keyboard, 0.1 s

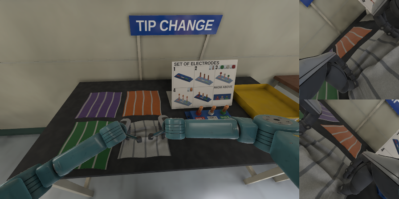R 66 523 317, 0 100 2, -7 -2 100, 22, tips 14 6 125, 20 37 119, 5 47 122. L -113 524 296, 0 100 2, 6 2 -100, 0, tips 16 -21 124, 19 -33 118, 5 -38 118. Base. Head 0 43. Camera 539, 0 68 73, 100 0 0

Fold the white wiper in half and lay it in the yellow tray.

R> x22 thumb 1 4 -4 middle 0 -6 -1
